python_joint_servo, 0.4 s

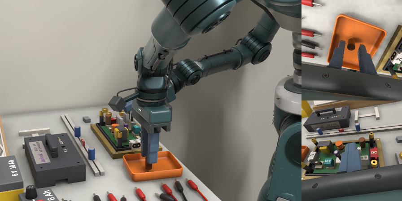R joints 23 17 -68 92 -1 -19 31, 432 117 76, 55 75 -36, 81 -59 1, 0. L joints 56 73 -99 122 -123 61 -78, 291 307 43, 1 -1 -100, 70 -72 1, 27. Torso joints 509. Base. Camera -40 1138 451, 35 -89 -30, -93 -38 3
right.servo_j([0.409, 0.298, -1.185, 1.602, -0.022, -0.339, 0.543])
right.gripper.move(0.000)
left.servo_j([0.982, 1.280, -1.724, 2.132, -2.148, 1.073, -1.358])
left.gripper.move(0.027)
torso.move(0.509)
base.move(0.000, 0.000, 0.000)

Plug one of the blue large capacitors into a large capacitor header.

left.servo_j([0.992, 1.288, -1.716, 2.146, -2.137, 1.088, -1.360])
